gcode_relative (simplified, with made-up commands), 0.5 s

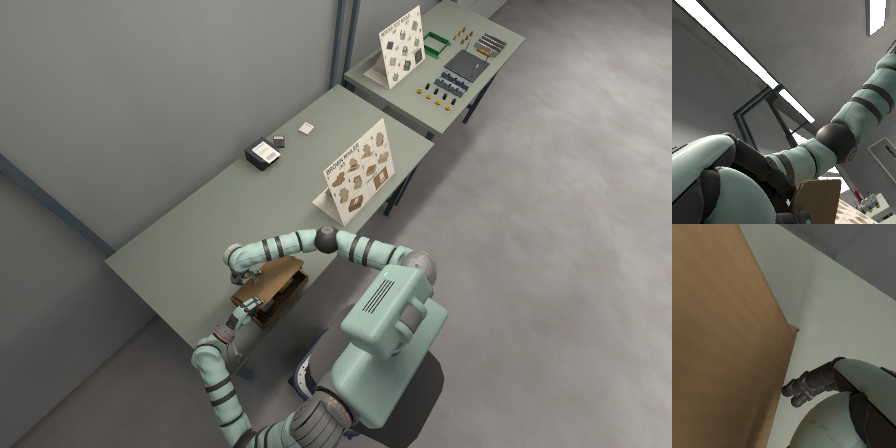R 520 37 885, -20 -51 -84, 43 72 -54, 80, tips 13 -7 104, 18 86 105, 4 85 105. L 391 101 1015, -10 -89 -45, -19 46 -87, 2, tips 14 -29 104, 18 -47 105, 5 -39 103. Base. Camera 126 236 2045, 22 -44 -87, -78 -62 11

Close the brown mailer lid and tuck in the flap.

T1 G91 G1 X0.0 Y0.0 Z0.0 A0.0 B0.0 C0.0 S79.9
T2 G91 G1 X-5.2 Y-0.2 Z-5.2 A0.0 B-7.1 C0.4 S0.0
T2 M100 (thumb) -1.4 -0.6 -0.8
T2 M100 (middle) -0.8 0.9 -0.7
